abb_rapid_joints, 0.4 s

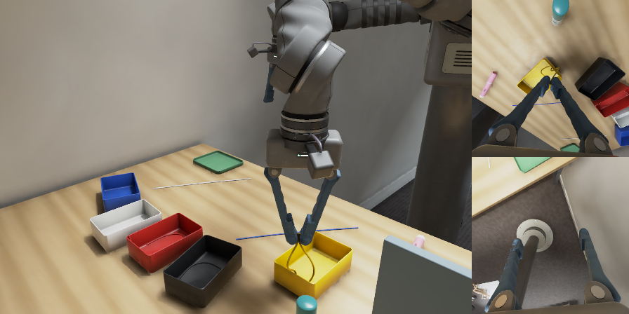R joints 83 -3 -85 81 120 -116 68, 473 136 944, 0 0 -100, 80 -60 0, 124. L joints 115 27 114 96 -95 -64 13, 251 705 903, -1 0 -100, 95 31 -1, 3. Camera 130 1172 1233, 40 -83 -39, -91 -42 -2
T_ROB_R: MoveAbsJ [82.6,-3.1,-84.7,80.6,120.3,-115.7,68.4], vmax, fine, tool0;
T_ROB_R: g_MoveTo 124.0;
T_ROB_L: MoveAbsJ [114.7,27.5,113.7,96.3,-95.4,-63.9,13.5], vmax, fine, tool0;
T_ROB_L: g_MoveTo 3.0;

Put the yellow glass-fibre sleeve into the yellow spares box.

T_ROB_R: MoveAbsJ [82.7,-3.1,-84.7,80.6,120.3,-115.8,68.4], vmax, fine, tool0;
T_ROB_L: MoveAbsJ [110.4,27.9,122.1,104.5,-86.9,-53.3,-0.8], vmax, fine, tool0;
T_ROB_L: g_MoveTo 5.3;
